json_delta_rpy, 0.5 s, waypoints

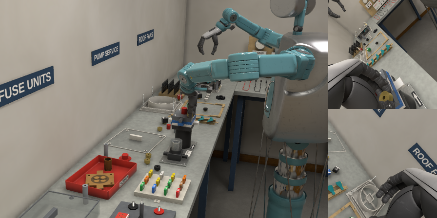R 472 -339 345, 1 0 -100, 97 26 0, 36, tips 14 21 124, 24 72 125, 6 73 125. L 451 200 176, 5 -1 -100, -9 100 -1, 15, tips 16 -32 124, 24 -60 125, 6 -63 126. Base. Camera 190 1695 699, 23 -92 -32, -97 -26 4

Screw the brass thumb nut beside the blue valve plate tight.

{"right": {"position": {"x": 0.7, "y": 0.1, "z": -0.3}, "thumb": {"thumb_x": 0.1, "thumb_y": -0.2, "thumb_z": 0.0}, "index": {"index_x": 0.0, "index_y": 0.1, "index_z": 0.0}, "middle": {"middle_x": 0.0, "middle_y": 0.1, "middle_z": 0.0}}, "left": {"position": {"x": 1.6, "y": 0.0, "z": -0.1}, "rotation": {"roll": 1.2, "pitch": 0.1, "yaw": -28.4}, "grip": 0.00, "thumb": {"thumb_x": -1.9, "thumb_y": -19.2, "thumb_z": -7.0}, "index": {"index_x": -1.8, "index_y": 8.8, "index_z": -3.0}, "middle": {"middle_x": -0.5, "middle_y": 11.1, "middle_z": -5.0}}, "base": {"forward": 0.1, "left": 0.0, "turn_left": 0.0}}
